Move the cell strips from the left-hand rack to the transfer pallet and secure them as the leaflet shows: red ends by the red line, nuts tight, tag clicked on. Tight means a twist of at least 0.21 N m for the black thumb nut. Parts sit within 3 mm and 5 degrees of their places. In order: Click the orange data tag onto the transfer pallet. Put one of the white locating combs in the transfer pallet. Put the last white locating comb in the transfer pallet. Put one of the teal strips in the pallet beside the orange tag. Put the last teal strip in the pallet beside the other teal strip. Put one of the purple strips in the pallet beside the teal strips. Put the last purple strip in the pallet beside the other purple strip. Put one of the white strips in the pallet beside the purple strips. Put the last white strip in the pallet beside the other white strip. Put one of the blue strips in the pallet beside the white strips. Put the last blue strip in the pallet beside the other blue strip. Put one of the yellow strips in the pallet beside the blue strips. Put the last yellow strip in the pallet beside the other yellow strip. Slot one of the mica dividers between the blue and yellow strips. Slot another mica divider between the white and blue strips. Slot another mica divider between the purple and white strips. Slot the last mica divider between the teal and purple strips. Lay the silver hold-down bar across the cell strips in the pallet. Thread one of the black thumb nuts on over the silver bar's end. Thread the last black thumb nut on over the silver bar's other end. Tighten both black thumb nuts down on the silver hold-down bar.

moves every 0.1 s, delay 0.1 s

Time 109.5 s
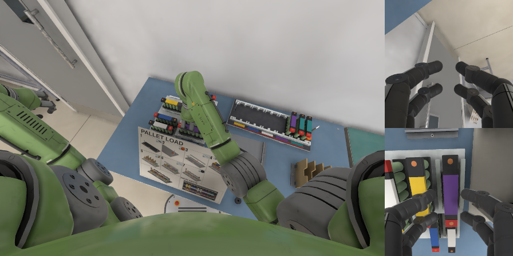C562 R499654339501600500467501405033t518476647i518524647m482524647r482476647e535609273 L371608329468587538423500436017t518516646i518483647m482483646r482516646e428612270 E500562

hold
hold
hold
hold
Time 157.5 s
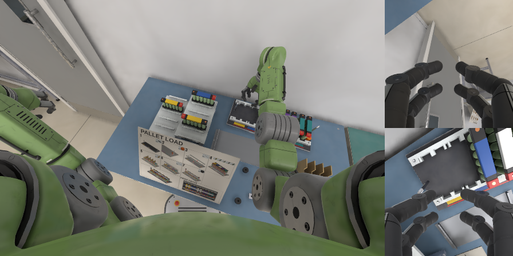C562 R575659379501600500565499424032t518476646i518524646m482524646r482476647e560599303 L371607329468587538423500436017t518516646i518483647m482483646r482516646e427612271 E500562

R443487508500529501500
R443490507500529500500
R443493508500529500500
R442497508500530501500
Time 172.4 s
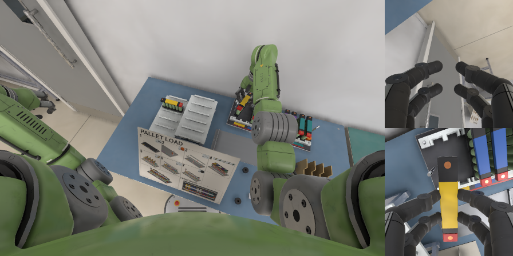C562 R572659377501600497582497442018t518483645i518517646m482518645r482484646e558596302 L371607329468587538423500436017t518516646i518483647m482483646r482516646e426612270 E500562

R523528508501487499500
R512526504502492500500
R504522501
R500512499
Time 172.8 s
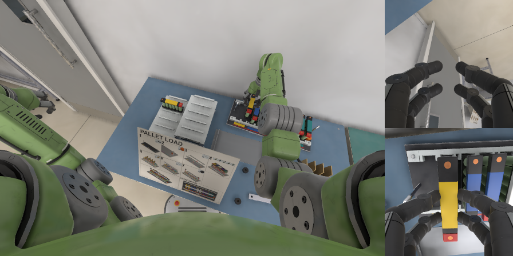C562 R583671381502600497592497460018t518483645i518517646m482518645r482484646e564597308 L371607328468587538423500436017t518516646i518483647m482483646r482516646e426612270 E500562

R499502499501500499500
hold
hold
hold
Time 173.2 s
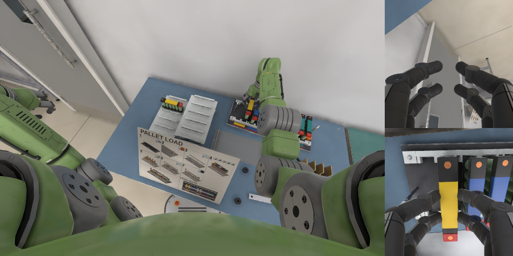C562 R584675382502600498592497462018t518483645i518517646m482518645r482484646e564599309 L371607328468587538423500436017t518516646i518483647m482483646r482516646e426612270 E500562

hold
R499499499
hold
hold
hold
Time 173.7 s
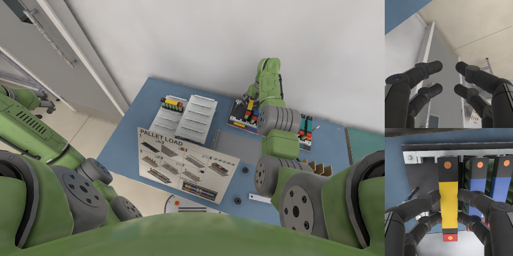C562 R583676382503600498592497462018t518483645i518517646m482518645r482484646e564599309 L371607328468587538423500436017t518516646i518483647m482483646r482516646e426612270 E500562

R499499498
R499502497501500501500
R499503497
R499504497501501501500
R499504498
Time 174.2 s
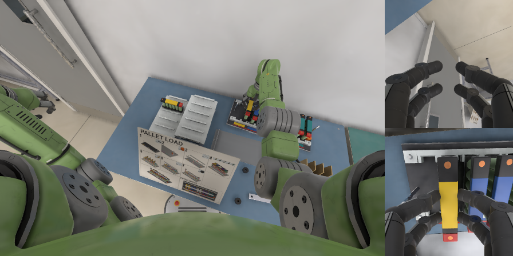C562 R583677382502600499592498462018t518483645i518517646m482518645r482484646e564600308 L371607328468587538423500436017t518516646i518483647m482483646r482516646e426612270 E500562

R500504498
R500503499
R500504499
R500504499
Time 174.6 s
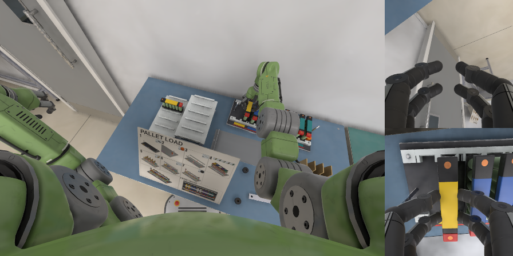C562 R583679381501600500592499461018t518483645i518517646m482518645r482484646e564601308 L371607329468587538423500436017t518516646i518483647m482483646r482516646e426612270 E500562

R500503499
R500501498
hold
hold
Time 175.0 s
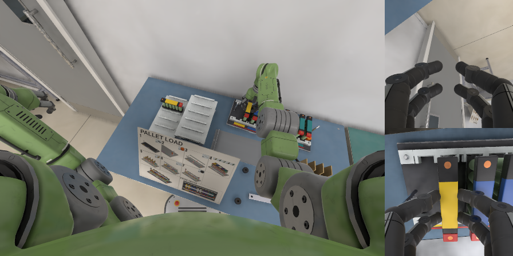C562 R583681382501600500592499461018t518483645i518517646m482518645r482484646e564602308 L371607328468587538423500436017t518516646i518483647m482483646r482516646e426612270 E500562

hold
R499499499
R499500499t500510496i500485494m500485494r500515494
Rt500501500i500498500m500498500r500502500
Rt500499500i500501500m500501500r500499500
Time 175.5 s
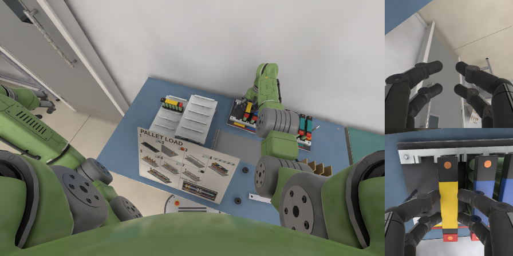C562 R583681382501600500592499461018t518483645i518518646m482518645r482484646e564602308 L371607329468587538423500436017t518516646i518483647m482483646r482516646e426612270 E500562

Rt500499500i500501500m500501500r500499500
hold
hold
R499493498
R497478498500502500500m500499500
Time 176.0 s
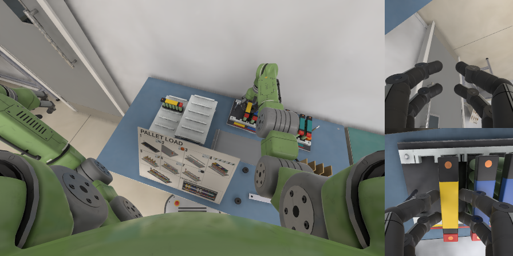C562 R583681382501600500592499461022t518481646i518520646m482520646r482482646e564602308 L371607329468587538423500436017t518516646i518483647m482483646r482516646e426612271 E500562

R485468499500507500500t500496500i500502500m500502500r500497500
R465468499500517500500i500503500r500495500
R449476498500525500500t500496500i500504500m500503500r500495500
R439485498500529500500m500503500r500496500
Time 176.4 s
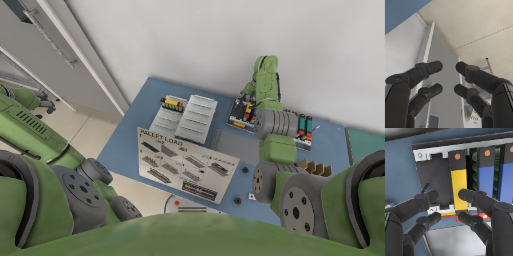C562 R575671382501600500586499450027t518478646i518521646m482521646r482479646e560600306 L371607329468587538423500436017t518516646i518483647m482483646r482516646e426612270 E500562

R435491498500531501500t500498500
R434493498500532501500
R435494498499532501500
R436494498500532501500
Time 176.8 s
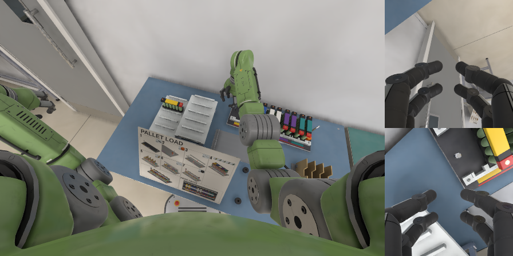C562 R548666382501600500555500417032t518476646i518524646m482524646r482476646e548602304 L371607329468587538423500436017t518516646i518483647m482483646r482516646e427612271 E500562

R436493498500532501500
R436493497500532501500
R437492498501531501500
R440493498501529501500
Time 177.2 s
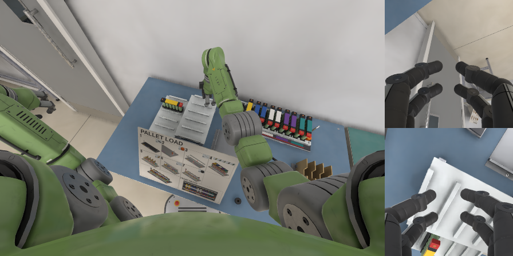C562 R519663381501600499510499400032t518476646i518524646m482524646r482476646e536602306 L371607329468587538423500436017t518516646i518483647m482483646r482516646e427612270 E500562

R449494498501525501500
R463496498500519501500
R478497499500512501500
R492498499
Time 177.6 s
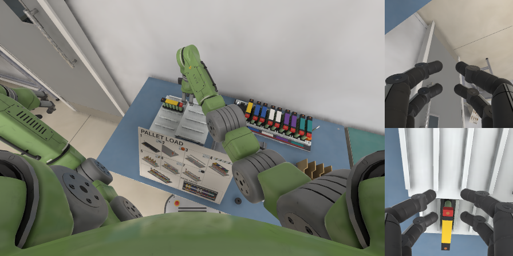C562 R497661381501600500473500404032t518476646i518524646m482524646r482476646e525599309 L371607329468587538423500436017t518516646i518483647m482483646r482516646e427612270 E500562

R500499498501501501500e499506501 Le499499501
R502499498
hold
R501498499500500500500
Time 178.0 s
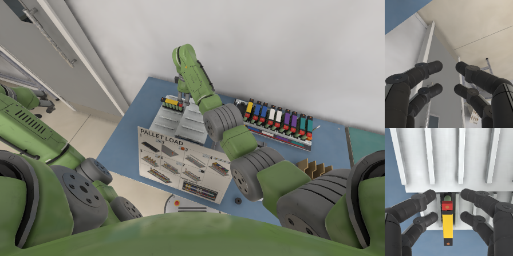C562 R494660381500600500468500405032t518476646i518524646m482524646r482476646e524600309 L371606329468587538423500436017t518516646i518483647m482483646r482516646e427611270 E500562

B500503500
B504512500
R500499499 B509525499
B513536499
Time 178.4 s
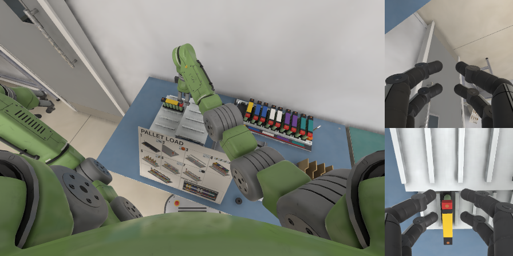C562 R493660382500600500468500405032t518476646i518524646m482524646r482476646e522600310 L371606329468587539423500436017t518516646i518483647m482483646r482516646e425611271 E500562

B514541499
B514540499
B511532499
B507519499
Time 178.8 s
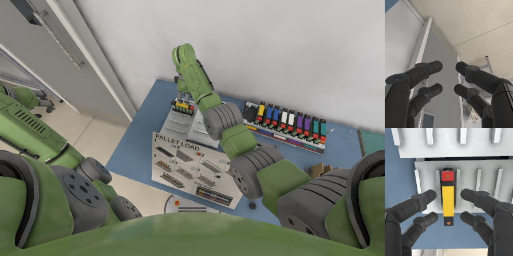C562 R494660381501600500468500405032t518476646i518524646m482524646r482476646e524599310 L371607329469587538423500436017t518516646i518483647m482483646r482516646e428611270 E500562

hold
hold
hold
hold
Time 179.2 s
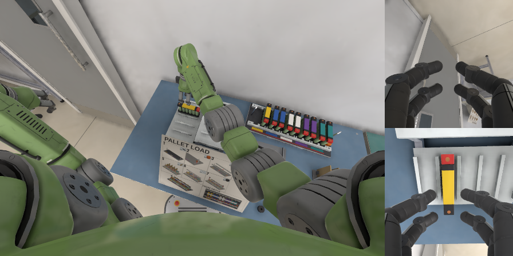C562 R496660381500600500468500405032t518476646i518524646m482524646r482476646e526600309 L373606328468587539423500436017t518516646i518483647m482483646r482516646e430611269 E500562

hold
hold
hold
hold
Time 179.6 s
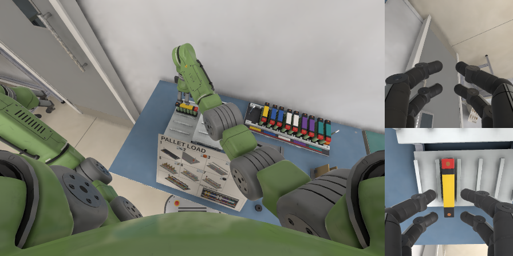C562 R494660382500600500468500405032t518476646i518524646m482524646r482476646e523599310 L371607329468587538423500436017t518516646i518483647m482483646r482516646e427611270 E500562

hold
hold
R503510498e500496501
R501521499
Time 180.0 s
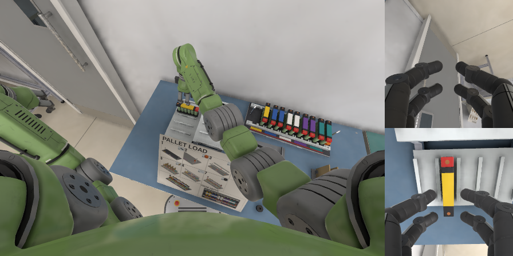C562 R494660381500600500468500405032t518476646i518524646m482524646r482476646e524600310 L371606328468587539423500436017t518516646i518483647m482483646r482516646e427611270 E500562

R500523499
R501519499500500501500
R502510499 L500499499
hold
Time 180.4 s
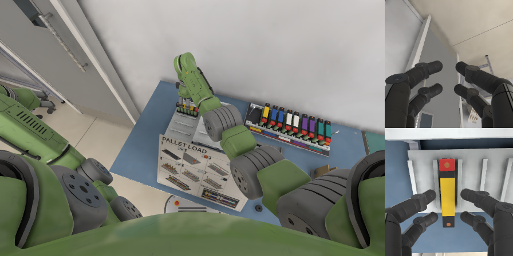C562 R495670381500600500468500405032t518476646i518524646m482524646r482476646e524602310 L371608329468587538423500436017t518516646i518483647m482483646r482516646e427612270 E500562

hold
hold
hold
hold
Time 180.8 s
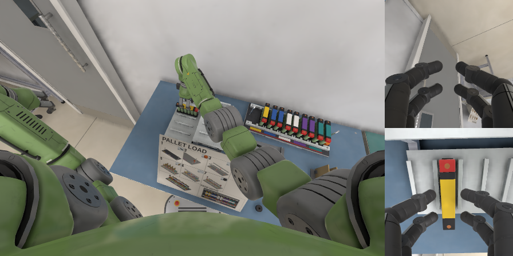C562 R495671381499600500468500405032t518476646i518524646m482524646r482476646e524602310 L371607329468587538423500436017t518516646i518483647m482483646r482516646e427612270 E500562

hold
hold
R502499499
R502499499
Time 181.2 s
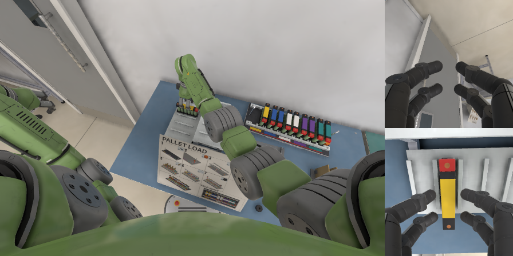C562 R495671381500600500468500405032t518476646i518524646m482524646r482476646e524602310 L371608329468587538423500436017t518516646i518483647m482483646r482516646e427612270 E500562

hold
hold
R499507499
R498514499t500501500i500498500m500499500r500502500
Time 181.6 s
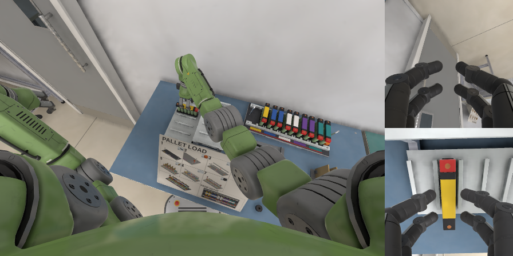C562 R495671381500600500468500405032t518476646i518524646m482524646r482476646e524602310 L371607329468587538423500436017t518516646i518483647m482483646r482516646e427612270 E500562

R499516499501500500500t500503500i500496500m500496500r500504500
R500514499i500496500r500504500
R501507499t500503500i500496500m500496500r500504500
Rt500503500i500496500m500496500r500504500
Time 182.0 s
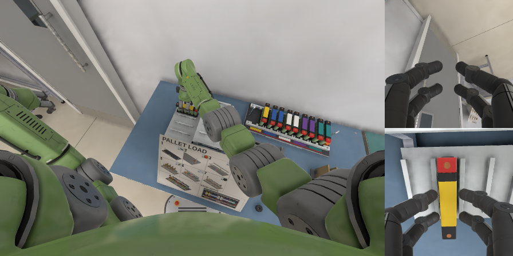C562 R494677382500600500468500405027t518478646i518521646m482522646r482479646e523603310 L371608329468587538423500436017t518516646i518483647m482483646r482516646e427612270 E500562

R501500498500500500500t500503500i500496500r500504500
Rt500503501i500496500m500496501r500499500
Rt500499501i500499500m500501501r500501500
Rt500506498i500490496m500491497r500512496
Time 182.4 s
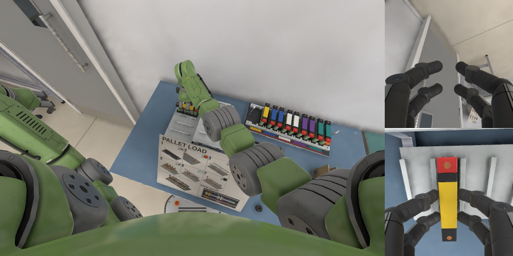C562 R494678382500600500468500405021t518480647i518518647m482518647r482480647e523603311 L371607329468587538423500436017t518516646i518483647m482483646r482516646e427612270 E500562

Rt500514494i500480491m500481491r500523491
Rt500519491i500473487m500474487r500529486
Ri500474488r500527487
hold
Rt500517493
hold
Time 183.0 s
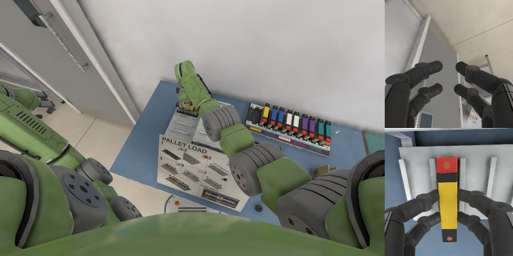C562 R494678382500600500468500405018t518482646i518516646m482517646r482483646e523603311 L371608329468587538423500436017t518516646i518483647m482483646r482516646e427612270 E500562

R502498499
R502497498
hold
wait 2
R501483499
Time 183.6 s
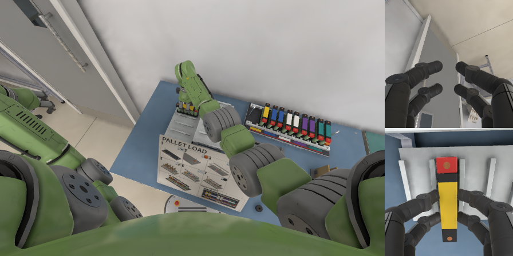C562 R494678381500600500468500405018t518482646i518516646m482517646r482483646e523604310 L371608329468587538423500436017t518516646i518483647m482483646r482516646e427612270 E500562

R501466499
R504452499500501500500
R510446498500504500500
R527454498500512499500
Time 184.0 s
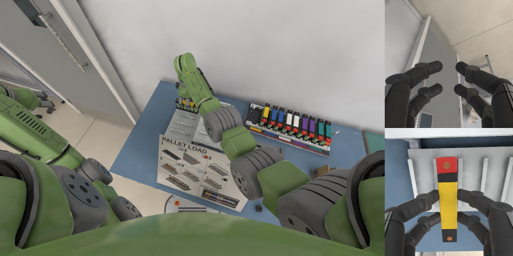C562 R494666381500600500468500405018t518482646i518516646m482517646r482483646e524601309 L371608328468587538423500436017t518516646i518483647m482483646r482516646e427612270 E500562

R545469497500520499500
R555483497500524499500
R558492497500526499500
R559496497500527499500
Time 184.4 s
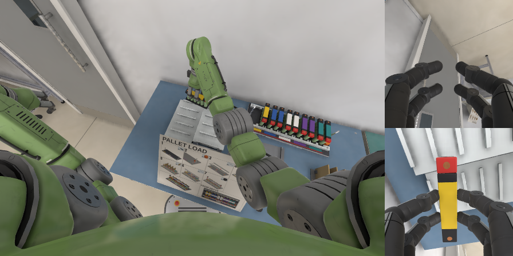C562 R508652381500600502449502414018t518482646i518516646m482517646r482483646e532601306 L371608329468587538423500436017t518516646i518483647m482483646r482516646e427612270 E500562

R558497497500527499500
R557496497500526498500
R558496497500526498500
R558496497500526498500
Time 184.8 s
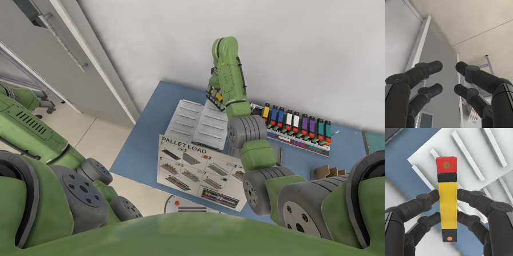C562 R535651380503600502417503445018t518482646i518516646m482517646r482483646e542605303 L371608329468587538423500436017t518516646i518483647m482483646r482516646e427612270 E500562

R558497497500526498500t500517492m500476489r500526488
R558496497500526498500
R558496497500526499500e523496504
R557496497500526499500e523494505
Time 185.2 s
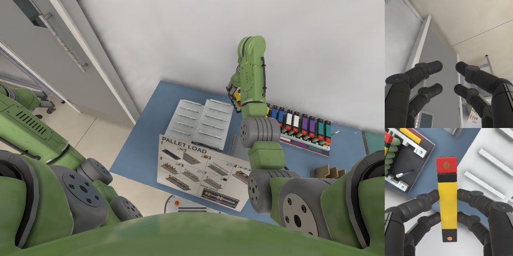C562 R560650379505600500402505481018t518482646i518516646m482517646r482483646e553605303 L371607329468587538423500436017t518516646i518483647m482483646r482516646e427612270 E500562

R556497497500526498500e523494506
R555500497500525498500e523495506
R552507497500524498500
R538521498500517498500
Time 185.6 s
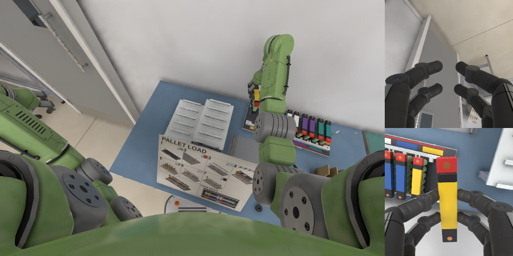C562 R584649378506600498402506520018t518482645i518516646m482517646r482483646e563603305 L371607329468587538423500436017t518516646i518483647m482483646r482516646e426612270 E500562

R521534498501509499500
R508542498501504499500
R501543499
R498535499
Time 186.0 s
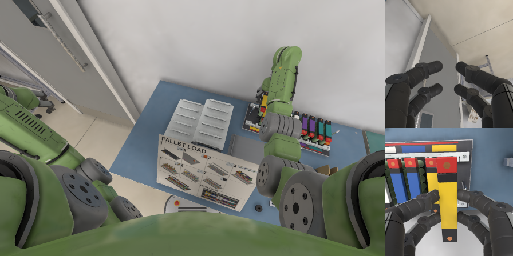C562 R596663377507600496408508537018t518482645i518516646m482517646r482483646e568607306 L371607329468587538423500436017t518516646i518483647m482483646r482516646e426612270 E500562

R498525498
R498513498
R499503499
hold
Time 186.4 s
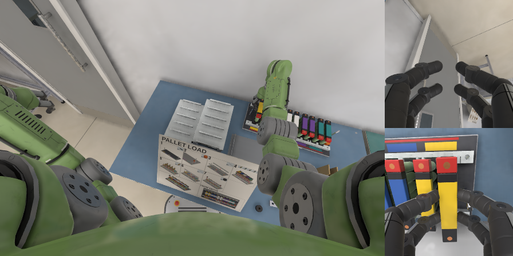C562 R596675377507600496408508537018t518482645i518516646m482517646r482483646e568612305 L371607328468587538423500436017t518516646i518483647m482483646r482516646e426612270 E500562

hold
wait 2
R499498499
R498498499
hold
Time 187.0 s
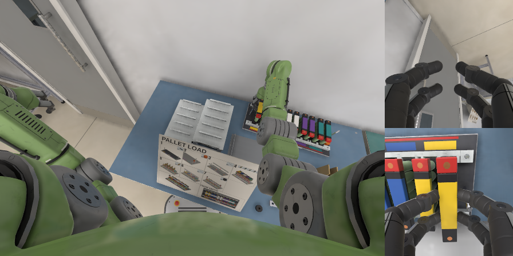C562 R596675377508600497408508537018t518482645i518516646m482517646r482483646e568612305 L371607329468587538423500436017t518516646i518483647m482483646r482516646e426612270 E500562

hold
hold
R500500499
R500502499501501500500
R500503499
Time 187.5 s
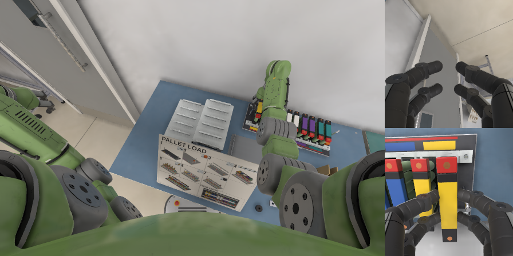C562 R595676377508600497408508537018t518482645i518516646m482517646r482483646e567612305 L371607329468587538423500436017t518516646i518483647m482483646r482516646e426612270 E500562

R500504499
R500504499
R499504498
R499504498
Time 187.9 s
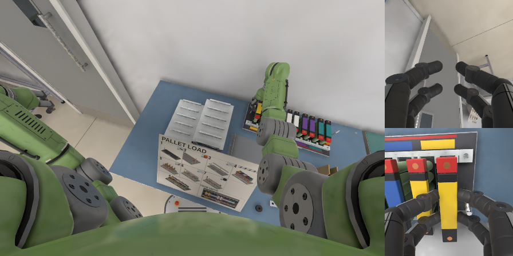C562 R595678378508600498408508538018t518482645i518516646m482517646r482483646e567612305 L371607329468587538423500436017t518516646i518483647m482483646r482516646e426612270 E500562

R499505498
R500504499
R500503498
hold
